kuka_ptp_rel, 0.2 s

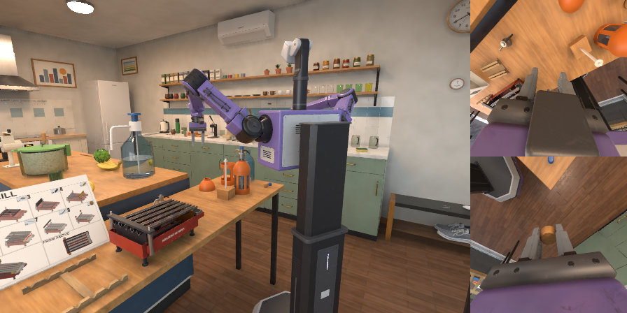R joints 146 52 27 101 94 88 -81, 499 -344 303, -1 0 -100, 99 -14 -1, 30. L joints 155 41 17 99 -23 -83 30, 503 338 341, 0 0 -100, -24 -97 0, 42. Torso joints 836. Base. Camera -819 723 540, 89 -41 -20, -42 -91 -1

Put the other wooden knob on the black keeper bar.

R: PTP_REL {A1 -0.12, A2 -0.08, A3 0.05, A4 -0.11, A5 0.05, A6 -0.02, A7 -0.03}
R: GRIP(20.2)
L: PTP_REL {A1 -0.13, A2 -0.03, A3 0.04, A4 -0.12, A5 0.03, A6 -0.01, A7 -0.05}
SET_base({forward -20.4, left 1.2, turn_left -7.33})
